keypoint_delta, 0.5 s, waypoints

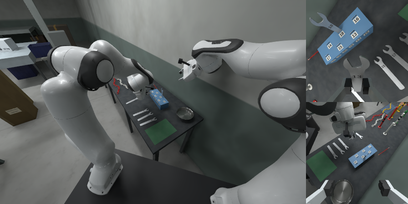R 206 375 698, -66 72 22, 20 -11 97, 80. L -62 572 739, 39 90 20, -19 29 -94, 19. Camera 741, 0 68 74, 100 0 0

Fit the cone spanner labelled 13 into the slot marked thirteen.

R500500500 L528508498580435547555450512
